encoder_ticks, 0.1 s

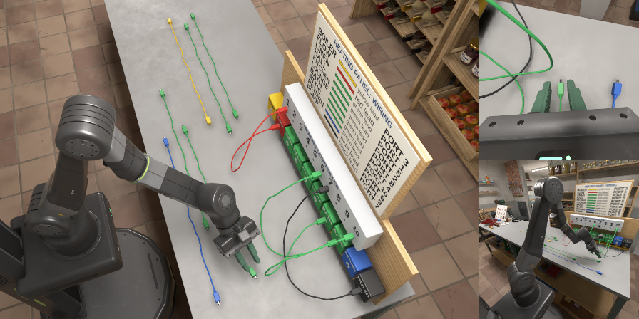R joints 19 36 104 -65 31 106, 525 -305 70, 21 -58 -79, -94 -34 0, 26. Torso joints 409. Base. Camera 377 -622 1178, 18 49 -85, 94 -35 0
2269,2457,3228,1304,2406,3255,26,409,0,0,2048

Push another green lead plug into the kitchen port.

2270,2459,3228,1301,2405,3260,26,409,0,0,2048
